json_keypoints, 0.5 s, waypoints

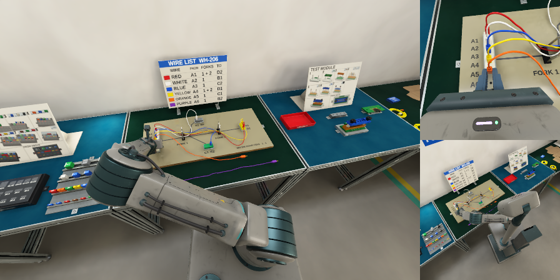R 514 480 911, 64 16 -75, 24 -97 0, 11. Base. Camera -1 153 1604, 62 2 -78, 3 -100 0
{"arm": {"points": [436.5, 461.3, 1000.9, 510.1, 495.5, 911.2, 517.5, 465.5, 911.2]}, "base": [0.0, 0.0, 0.000]}

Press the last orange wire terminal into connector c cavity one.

{"arm": {"points": [435.7, 461.6, 1001.8, 508.6, 502.4, 912.8, 519.3, 457.9, 912.8]}}
